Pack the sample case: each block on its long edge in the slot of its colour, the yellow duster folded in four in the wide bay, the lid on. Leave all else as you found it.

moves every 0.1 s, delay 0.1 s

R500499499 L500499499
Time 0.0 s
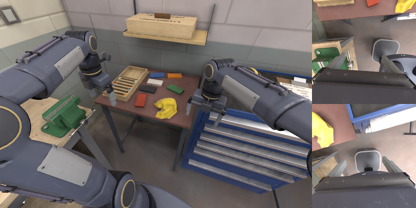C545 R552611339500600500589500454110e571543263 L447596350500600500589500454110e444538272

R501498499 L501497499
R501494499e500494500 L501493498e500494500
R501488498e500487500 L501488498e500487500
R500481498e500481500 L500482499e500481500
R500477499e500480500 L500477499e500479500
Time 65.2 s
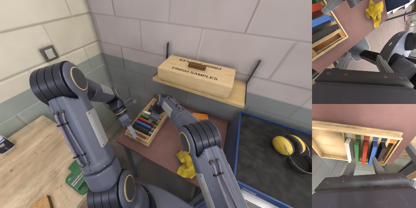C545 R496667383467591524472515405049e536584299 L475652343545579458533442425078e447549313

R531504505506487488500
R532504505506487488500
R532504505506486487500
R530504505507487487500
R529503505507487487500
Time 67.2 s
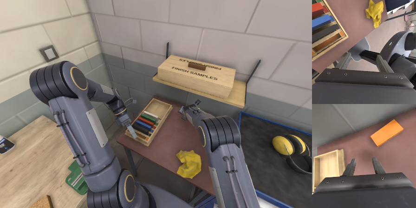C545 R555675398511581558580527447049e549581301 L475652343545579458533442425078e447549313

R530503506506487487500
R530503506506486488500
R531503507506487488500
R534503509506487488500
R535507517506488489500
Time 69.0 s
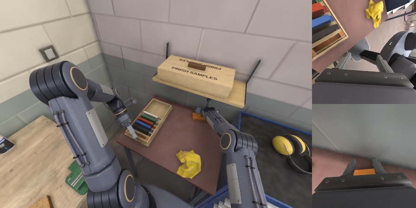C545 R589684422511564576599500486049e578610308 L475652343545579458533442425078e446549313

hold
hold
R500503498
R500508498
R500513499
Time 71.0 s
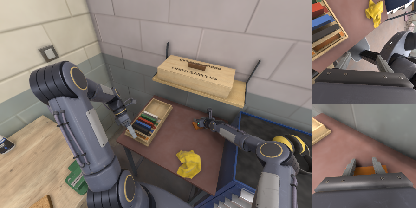C545 R581693404480564574596500526049e606611296 L475652343545579458533442425078e446549313

R497498496
R499497500
R499495502
R499495502
hold
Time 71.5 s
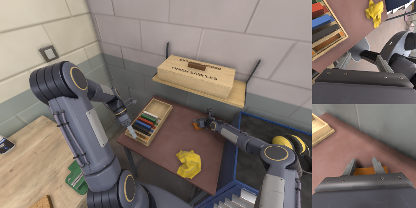C545 R580691403477564573596500529049e609613295 L475652343545579458533442425078e446549313

hold
hold
R501493499
R500485498
R498473495501498498500
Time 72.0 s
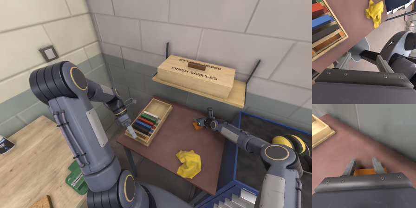C545 R580689404478564573596500529049e609613295 L475652343545579458533442425078e446549313

R495464491502495495490 L501499499500500500503
R492465486504491491500 L507501501501500500500
R490473482505488489500 L514503505503500499500
R488477480505487488500 L525506509505500498500
R489479480505487488500 L533508513507499497500
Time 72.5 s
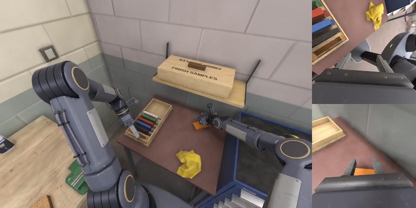C545 R576674397476563574589485542040e610597291 L479653345546580460532444424081e447549314

R489479481505487488500 L541510516509499497500
R489480480505487487500 L547511519510499496500
R488480481505487487500 L549511520510499496500
R488480481505487487500 L549511520511499496500e516509517
R489479481505487487500 L550512520511499496500e518510517
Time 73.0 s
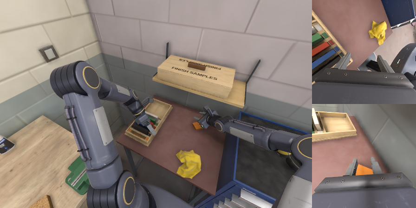C545 R571664389473562574573463557039e609582285 L499658354550582472530453417081e451552321

R489480481505487488500 L549511520511499496500e517512519
R488480481505486488500 L550511521511499495500e517514520
R489481481505486488500 L550511521511499495500
R489481481505487487500 L549511520511499496500
R489480480506487487500 L550511521511499496500
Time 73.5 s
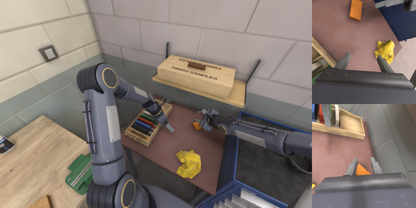C545 R565654379469561573547443568039e609572278 L525665366557582489529468410081e460558331

R488480480505487488500 L549511521511498495500
R488480480505487488500 L549511521511499495500
R488480480505487487500 L549511521511499496500
R487480480505487487500e512498483 L549511521511499496500
R489481481505488489500e514501484 L550511520511499496500
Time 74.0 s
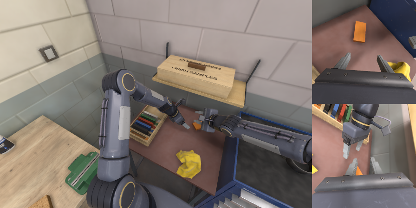C545 R559642368466562571512428568039e609564269 L553672379563578507528485405081e472569341

R491483484504489491500 L548511520511499496500
R492487487503492493500 L544511518510499496500
R494492491502495495500 L536513516508499496500
R496495495 L522513510505499498500
R498499498500499499500 L508512504
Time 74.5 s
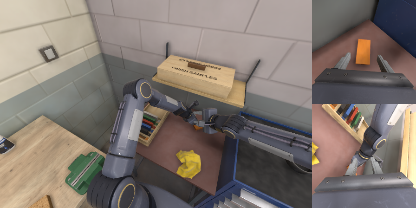C545 R555636362464562570492423564039e613563262 L574678388567572519529498404081e485582348

L500507501
R499500499 L499502500501500499500
hold
hold
hold
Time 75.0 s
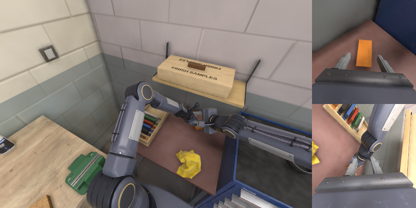C545 R555635361464562570491424564039e614563262 L577681390568571521529500404081e486587349

hold
hold
R499500499 L499500500
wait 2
L499499499
hold
L499502499
L500509498
L500517498
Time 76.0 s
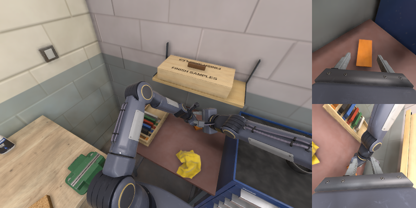C545 R555636361464562570491424564039e614563262 L576682390568571521529500404081e486587350

L500523497
L501523497500500500460
L500518498500500500460
L499510499500500500460
R499499499 L500504499500500500460
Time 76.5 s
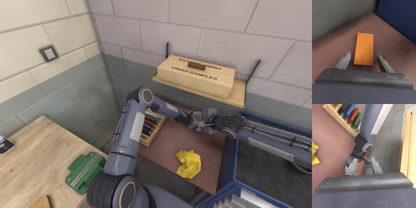C545 R555636361464562570491424564039e614563262 L577692389568571521529500404073e486597353

L500500500500500500460
L500500499500500500490
L500500499500500500490
L500500499500500500490
L500497499
L500491499
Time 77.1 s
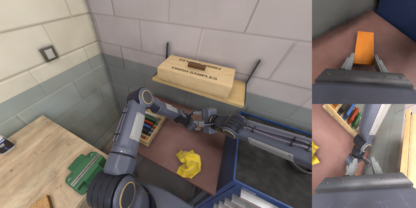C545 R555636362464562570491424564039e614563262 L577694389568571521529500404057e486598353

L499479499
R499499499 L496465498499501500500
L489457494494502499500
L479457490489502498500e484465488
L472462487485503497500e477471490
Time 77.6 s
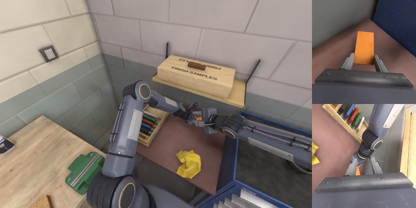C545 R555635362464562570491424564039e614563262 L574679388569571516528494404057e484586349

L468465485482504496500e473478492
L467468484482504496500e473484493
L467469484482504496500e475487493
L467469484482505496500
L466468484481505496500
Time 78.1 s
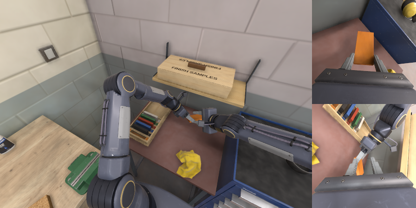C545 R555635362464562570491424564039e614563262 L557661380574567489520463409057e471573344

L468470485482504496500
L470471486483504496500
L476477489487503497500
L484484492491502498500
L491491495495501499500
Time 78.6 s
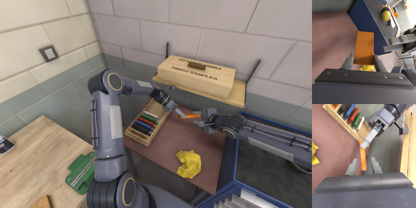C545 R555635362464562570491424564039e614563262 L542647373576556467512438422057e460569340

hold
hold
hold
hold
R497503503
R494508509
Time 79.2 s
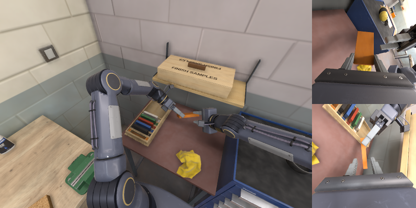C545 R555635362464562570491424564039e614563262 L541646372576554465511436424057e459569340

R490513515
R489516519501500500460 L500499499
R490515517
R493511511
R497505505500500500500
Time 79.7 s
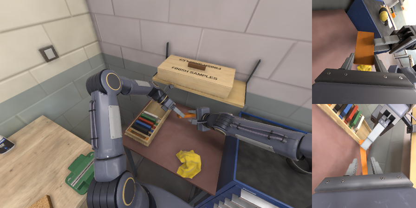C545 R550642370464562570491423563039e607565272 L541646372576554465511436424057e459569340

L500499498500500500521
hold
hold
hold
hold
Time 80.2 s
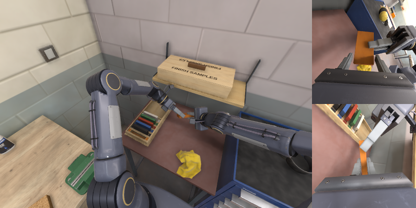C545 R550644371464562570491423564015e606566274 L541646372576554465511436424075e459569340

hold
L500499500
L495496502
L489492504
L477487508
R498500498 L466486512
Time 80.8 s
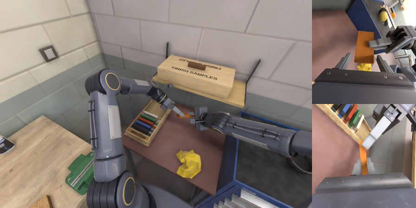C545 R550644371464562570491423563015e606566274 L539644373576554465511436424078e458568339

R494501498498501501500 L456498513
R488502498496503501500 L451512511
R478505498493505501500 L449520509
R468506498490507502500 L450521509
R460508497487509503500 L449523509
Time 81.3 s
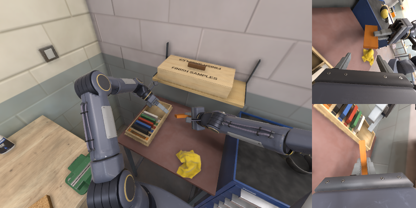C545 R545645371466565567494427568015e602565276 L516646379576554465511436424078e449570338

R457509497486509503500 L450522508
R454510496485510503500 L449523508
R456509496485510503500 L452521508
R456508495485510503500 L455521508
R456508495485510503500 L459519507
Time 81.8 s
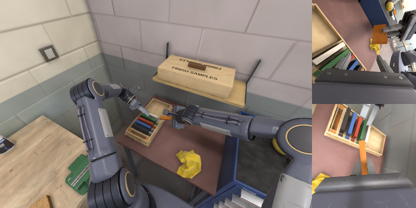C545 R524650370472579555509445583015e587567288 L491657383577554465511436424078e440580341

R456508496486510503500e467518522 L471513504
R457508496486510503500e466521521 L482507502
R456508495486510503500e462522520 L492503500
R455508495486510503500 L498500499
R454508495485510503500
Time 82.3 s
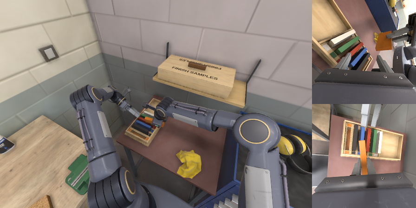C545 R501654368477590536528471591015e568576298 L475665386576554465511436424078e435588342

R454508496485510503500
R460510496488508503500
R465513496490507503500
R479514498494505502500
R493512499
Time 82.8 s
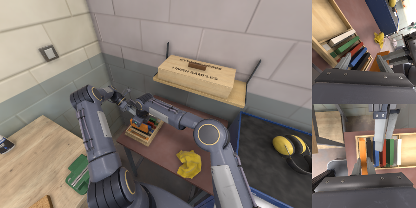C545 R476661365477596514545498589015e546590304 L475665386576554465511436424078e436588342

R500507499500500500500
hold
hold
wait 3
R502498498 L501499498
hold
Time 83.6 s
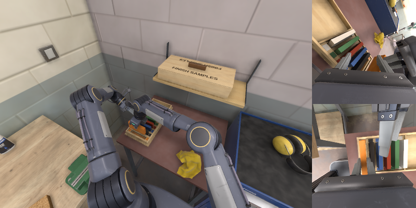C545 R474665365477597512547500589015e543593304 L475665386576554465511436424078e436588342

hold
hold
R500505499 L495499497
R500512499 L487499495
R499518500498500497500 L474499491
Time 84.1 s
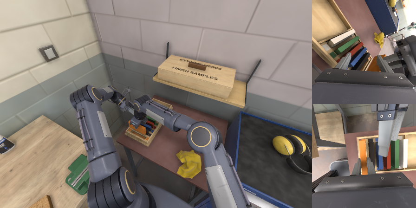C545 R475665365477597512547500589015e544594304 L475665386576554465511436424078e435588342

R498519500496500493500 L465499488
R498516499496500492500 L459499486
R500511498498500495500 L461499487
R501508498 L470498490
R501507499 L483499493
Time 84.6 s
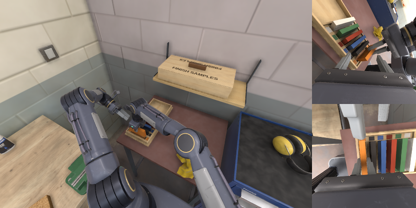C545 R474674366486599507546500589015e534603304 L457665380576554465511436424078e429588338

R499506500 L492499496
R498504500501500502500
R499503499502500503500
R501505498503500505500
R501507498503500505500
